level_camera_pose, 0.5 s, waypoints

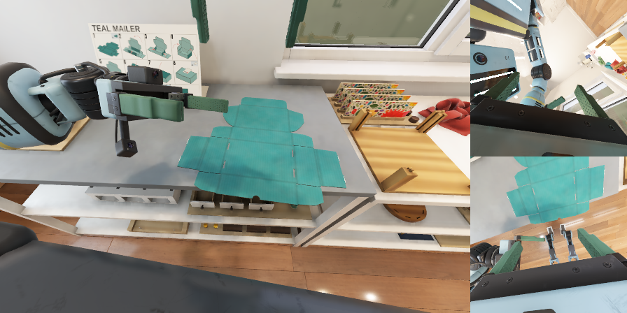R 15 77 277, 0 100 0, 99 0 -15, 110. L -45 139 195, 93 -11 -35, 36 50 79, 110. Base. Head 9 52. Camera 452, 0 78 62, 100 0 0
R504519319500600500599500485110 L489535299593489465536550579110 B500500500 E500500

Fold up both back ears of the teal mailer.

L485549291575537445562488577110
